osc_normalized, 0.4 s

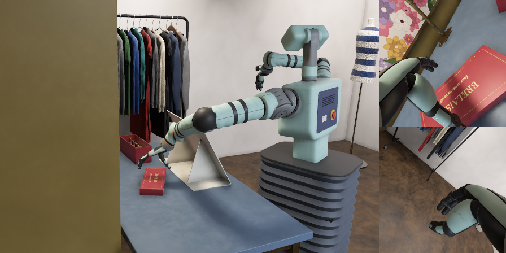R 451 -350 352, 0 0 -100, 79 -61 0, 23, tips 12 22 104, 18 57 105, 3 58 105. L 500 445 72, 0 0 -100, -76 -65 0, 81, tips 13 26 94, 18 -104 95, 3 -105 96. Base. Camera -612 1564 707, 61 -74 -27, -77 -64 3

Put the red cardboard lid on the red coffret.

[0.000, 0.000, 0.000, 0.000, 0.000, 0.000, 0.43, 0.000, 0.000, 0.000, 0.000, 0.000, 0.000, 0.000, 0.000, 0.000, -0.010, 0.003, -0.222, 0.000, 0.000, 0.000, -1.00, 0.000, 0.000, 0.000, 0.000, 0.000, 0.000, 0.000, 0.000, 0.000, 0.000, 0.000, 0.000]
